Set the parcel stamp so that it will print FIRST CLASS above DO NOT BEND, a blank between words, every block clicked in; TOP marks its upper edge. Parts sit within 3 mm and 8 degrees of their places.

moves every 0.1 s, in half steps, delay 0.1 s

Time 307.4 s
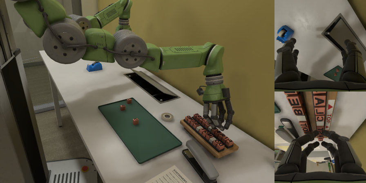C529 R582605386520589459589500545005t519490647i518511647m482509647r482490647e496540388 L484586537500600500595500470127t518574647i518426647m482426647r482574647e433545483

Rt500501499i500498499m500498499r500502499
R500502498t500508496i500487494m500487494r500513494
R498510498t500519490i500473484m500472484r500527484
R496518498t500522488i500470481m500469480r500531480
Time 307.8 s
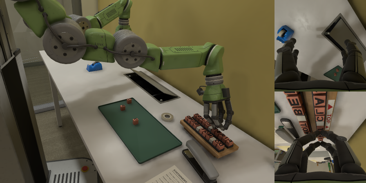C529 R582605386521589459589500545000t519494646i518506646m482506646r482494646e497540388 L484586537500600500595500470127t518574647i518426647m482426647r482574647e433545483

R492522497t500514493i500479489m500479488r500521488
R490530497t500522487i500468479m500468478r500533478
R490530497t500527482i500461471m500461470r500540470
R492526497
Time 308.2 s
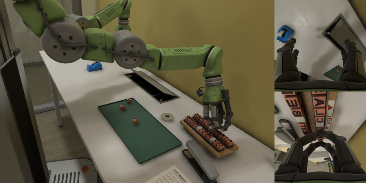C529 R582606386522588459589499545000t518496645i518505645m482504646r482495646e497541388 L484586537500600500595500470127t518574647i518426647m482426647r482574647e433545483

R498504498i500461471
R504484500
R504478500
hold
